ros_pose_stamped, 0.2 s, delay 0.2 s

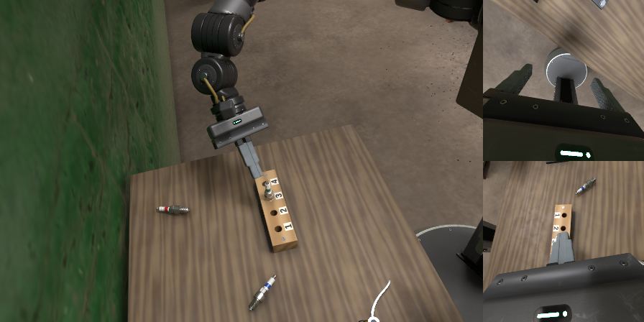R 508 -308 111, 7 70 -71, 100 -10 0, 0. L 367 125 219, 0 0 -100, 0 -100 0, 110. Base. Camera 716 167 718, -24 -63 -74, -86 50 -14
right_pose: {position: {x: 0.5080, y: -0.3077, z: 0.1108}, orientation: {x: -0.686, y: -0.620, z: -0.280, w: 0.256}}
right_gripper: {position: 0.0000}
left_pose: {position: {x: 0.3668, y: 0.1251, z: 0.2195}, orientation: {x: 1.000, y: 0.001, z: 0.000, w: 0.000}}
left_gripper: {position: 0.1100}
base: {forward: 0.0000, left: 0.0000, turn_left: 0.000}

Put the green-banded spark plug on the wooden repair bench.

right_pose: {position: {x: 0.4959, y: -0.3221, z: 0.0885}, orientation: {x: -0.615, y: -0.621, z: -0.343, w: 0.345}}
right_gripper: {position: 0.0421}
left_pose: {position: {x: 0.3668, y: 0.1244, z: 0.2200}, orientation: {x: 1.000, y: 0.001, z: 0.000, w: 0.000}}
base: {forward: 0.0001, left: 0.0000, turn_left: 0.000}
